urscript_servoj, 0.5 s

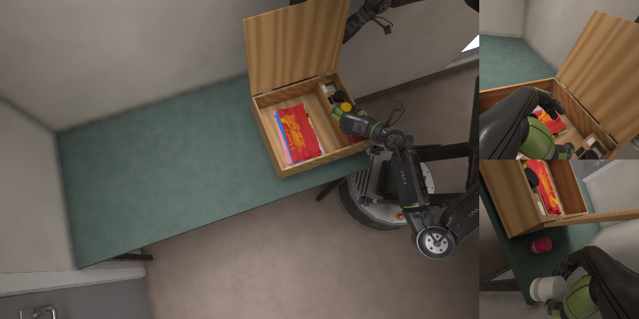R joints 63 53 -71 89 78 -44 -38, 582 -251 131, 32 -16 -93, 46 89 1, 34, tips 15 21 125, 24 70 125, 6 71 125, -10 43 56, -22 42 51. L joints 46 57 -54 127 33 -50 110, 492 106 254, 25 -77 -59, -95 -31 1, 46, tips 15 -17 125, 24 -77 125, 6 -77 125, -10 -40 66, -21 -39 59. Torso joints 471. Base. Camera 648 696 1194, 13 -30 -95, -95 -32 -3
servoj([1.0996, 0.9312, -1.2406, 1.5460, 1.3656, -0.7699, -0.6649]) # right
rq_move(164) # right
set_thumb([0.015, 0.021, 0.125]) # right
set_index([0.024, 0.070, 0.125]) # right
set_middle([0.006, 0.071, 0.125]) # right
set_ring([-0.010, 0.043, 0.056]) # right
set_little([-0.022, 0.042, 0.051]) # right
servoj([0.8092, 0.9912, -0.9455, 2.2207, 0.5756, -0.8769, 1.9118]) # left
rq_move(134) # left
set_thumb([0.015, -0.017, 0.125]) # left
set_index([0.024, -0.077, 0.125]) # left
set_middle([0.006, -0.077, 0.125]) # left
set_ring([-0.010, -0.040, 0.066]) # left
set_little([-0.021, -0.039, 0.059]) # left
set_torso([0.471])
set_base([0.000, 0.000, 0.0000])

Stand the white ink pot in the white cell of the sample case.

servoj([1.0930, 1.0623, -1.1993, 1.7575, 1.5027, -0.8390, -0.7993]) # right
rq_move(202) # right
set_thumb([0.016, 0.036, 0.122]) # right
set_index([0.023, 0.063, 0.124]) # right
set_middle([0.006, 0.065, 0.123]) # right
set_ring([-0.010, 0.044, 0.056]) # right
set_little([-0.021, 0.042, 0.051]) # right
servoj([0.8095, 0.9907, -0.9457, 2.2199, 0.5758, -0.8770, 1.9115]) # left
set_thumb([0.015, -0.017, 0.124]) # left
set_middle([0.006, -0.077, 0.126]) # left
set_little([-0.021, -0.040, 0.059]) # left
set_base([0.000, 0.000, -0.0001])
